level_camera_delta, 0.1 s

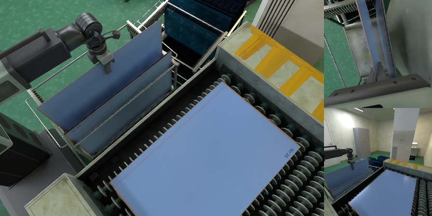R -251 839 548, 0 100 0, 68 0 -73, 2. Camera 1737, -2 91 40, 100 2 0

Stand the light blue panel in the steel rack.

R500528500500500500502
